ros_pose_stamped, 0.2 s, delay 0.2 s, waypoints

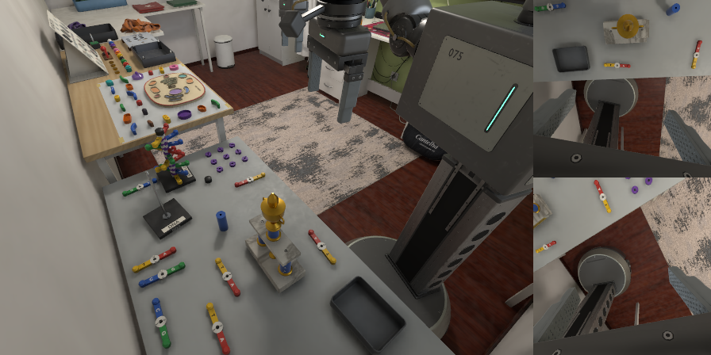R 356 -449 446, 5 14 -99, -2 -99 -15, 110. L 457 -9 495, 0 0 -100, 0 -100 0, 110. Camera 687 383 727, -20 -69 -69, -95 30 -3
right_pose: {position: {x: 0.3561, y: -0.4486, z: 0.4457}, orientation: {x: -0.997, y: 0.010, z: -0.024, w: 0.073}}
right_gripper: {position: 0.1100}
left_pose: {position: {x: 0.4572, y: -0.0092, z: 0.4947}, orientation: {x: -1.000, y: 0.000, z: 0.001, w: 0.000}}
left_gripper: {position: 0.1100}

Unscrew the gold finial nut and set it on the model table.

right_pose: {position: {x: 0.3575, y: -0.4726, z: 0.4257}, orientation: {x: -0.977, y: 0.002, z: -0.071, w: 0.200}}
left_pose: {position: {x: 0.4572, y: -0.0096, z: 0.4947}, orientation: {x: -1.000, y: -0.002, z: 0.001, w: 0.001}}
